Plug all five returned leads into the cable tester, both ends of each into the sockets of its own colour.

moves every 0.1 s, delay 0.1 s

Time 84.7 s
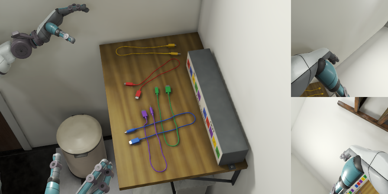C554 R454710347527489595592474470119t521486652i530630654m506630655e316732250 L432739508593486466471532410119t521513652i530370654m506370654e272789468

hold
Li499500500m500502500
Li497500500m500524498
Li494500500m500554482
Li493500499m502567454
Lm503549448
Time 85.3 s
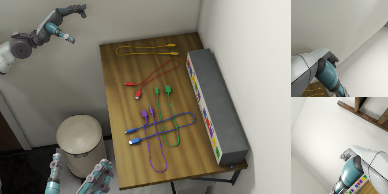C554 R454710347527489595592474470119t521486652i530630654m506630655e316732250 L432739508593486466471532410103t521514652i526371653m505410645e272789468

Lm502522462
hold
Lm500502492
Lm500500494
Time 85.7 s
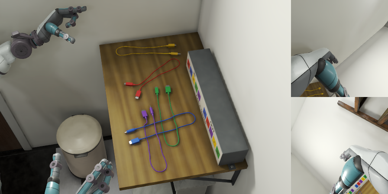C554 R454710347527489595592474470119t521486652i530630654m506630655e316732250 L432739508593486466471532410083t521514652i522375654m508445598e272789468

Ri499500500m500498500
Ri497500500m500476498
Ri494500500m501446482
Ri493500499m502433454
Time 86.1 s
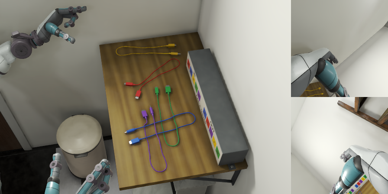C554 R454710347527489595592474470116t521486652i528629654m506616654e316732250 L432739508593486466471532410083t521514652i522375654m508445593e273789468

Rm502451448
Rm502478462
hold
Rm501498492
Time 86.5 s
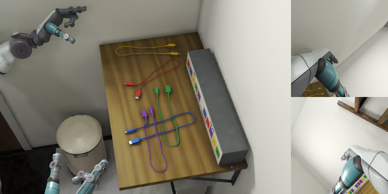C554 R454710347527489595592474470084t521486652i522626654m508555600e316732250 L432739508593486466471532410083t521514652i522375654m508445593e273789468

Ri499499500m500499494 Li499501500
R500500500498501500500t500503501i499496500 L503500495502500501500t500497501i499504500
R500501499495502501500t500507501i500493500m500500498 L508500487506501503500t500493501i500507500
R499502497491504501500t500510501i500493499 L514499475511502505500t500490501i500507499
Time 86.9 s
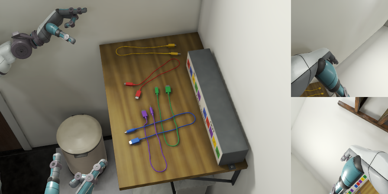C554 R454711347529492595592474470077t522489653i521619656m508554593e316731250 L434739506593489465470534411077t522511653i521381656m508445593e273789468

R499504495487506502500t500511501i500493499 L519500465516502508500t500489501i500507499
R498506494484507502500t500510500i500493499 L521500460519502509500t500490500i500507499
R498506493484508503500t500511500i500492500 L522500458520503509500t500489500i500508500
R498507492484508503500t500511500i500490496 L523500457520503509500t500489500i500510496
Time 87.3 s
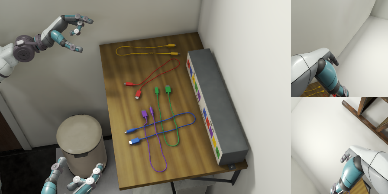C554 R454713344536509593590471468061t522501653i522611655m509554593e313730248 L441740492592505462464550421061t522499653i522389655m508445593e277790469

R498508491484507503500t500509499i501489491 L523501457520503509500t500491499i501511491
R497507489484507503500t500510493i502490485 L522499456520502509500t500490493i502510485
R497509487484507504500t501511486i502491484 L521499455520502509500t501489486i502509484
R496510486484507504500t502510483i502491489 L521497454520502509500t502490483i502509489
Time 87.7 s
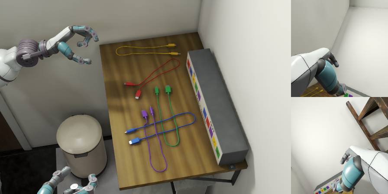C554 R453717340545531584588468465040t522515650i523596642m509554593e310727246 L450741474589527464455565439040t522485650i523404642m508445593e285791468

R496510485484506504500t502506487i502491495 L521496455520502509500t502494487i502509495
R495510484484506505500t501506492i501491499 L520494454519501509500t501494492i500503499e534502499
R494510482484507506500t500508496i500495500 L519492453519501509500i500504500e537500512
R493511480485507506500t500510499i500497501 L517489453519501510500e542496528
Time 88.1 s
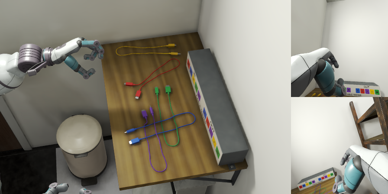C554 R451722333549552570587466464024t524525634i525585635m509554593e307721242 L457740454584547473446574460026t524475634i525413635m508445593e298793466

R492512479485507506500t500500501i500498500m500500499 L515488453519500510500t500498500e549492535
R491511478485507507500t501506498i502490497m500500497 L512485454519500510500t500497500e554491521
R489513476485507508500t500500499i500499500m499500500 L509486454519500511500t500498500e555493501
R488513474486507509500t500504500i500502501m500500501 L505484455518499512500t501496499i501504499m500500499e555493486
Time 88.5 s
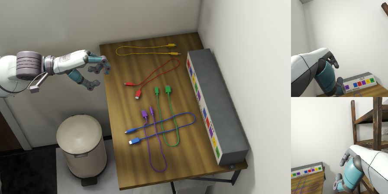C554 R447729322549572549586467462013t524532632i527578634m508554591e304713238 L463736433575565492434574483021t524472633i525415635m508445593e323790473

R487514471486507509500 L500484457518499512500t500499500i500500501m500501500e556489486
R487512475488506509500 L496486466515499511500t500498500i500501500e550487491
R489510481491505507500t500501500 L495491478511499509500i500498500m500500501e541487499
R493505490495503505500 L496494488507499506500i500499500e527490504
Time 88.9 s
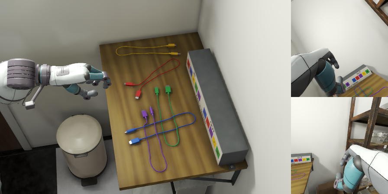C554 R442734311544583534587471459014t524533634i526582636m509554593e302708236 L462731420566575508425567497018t524470633i526416635m508446593e339787468

hold
L500499499
hold
hold
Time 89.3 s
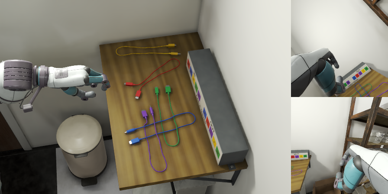C554 R440735310542585531587472458014t524534633i526583636m509554593e301707235 L461730419563576512423564499018t524469633i526415635m508446593e346784469

hold
R500500500 B501500501
B507499505
B517498512
B529497521
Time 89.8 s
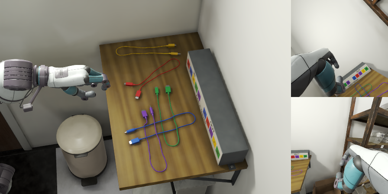C554 R441735310542585531587472459014t524534633i526583636m509554593e303707235 L461730419564576512423564499018t524469633i526415635m508446593e346784469

B541497529
B551496536
B559496542
B564496546
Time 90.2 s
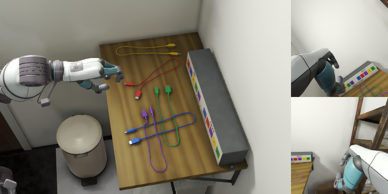C554 R462735317540585534590472466014t524534633i526583636m509554593e331707232 L474730428562576517424564493018t524469633i526415635m508446593e356784469

B567496548
B568495548
B567495548
B563496545
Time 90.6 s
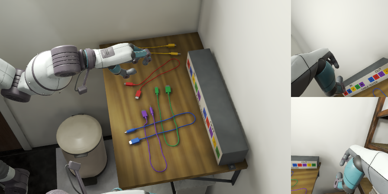C554 R504735337533585540594472480014t524534633i526583636m509554593e392707233 L498730448559576526425564481018t524469633i526415635m508446593e377784470

B557496541
B549496536
B540497530
R496498499500500499500 B530498521
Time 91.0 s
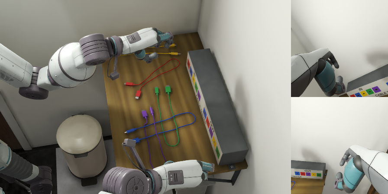C554 R530736354529586543596473490014t524534633i526583636m509554593e423707237 L513731464556577532428564473018t524469633i526415635m508446593e387784473

B518499512
hold
R496497499
hold
